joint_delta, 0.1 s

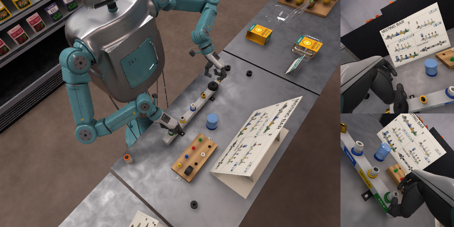R joints 24 33 -51 125 11 -83 44, 392 -120 77, 1 -3 -100, 97 25 0, 16, tips 17 25 106, 17 68 107, 6 44 73. L joints 45 61 -58 136 30 -77 89, 416 200 175, 8 -28 -96, -97 -23 -1, 15, tips 17 -26 106, 17 -68 108, 7 -44 74. Torso joints 400. Base. Camera 775 -449 1049, -39 35 -85, 76 64 -9

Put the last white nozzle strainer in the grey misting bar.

R530491514496535480484500t500500500i500500500m500500501 L500500500499500500500501t500500500i500500500m500500500
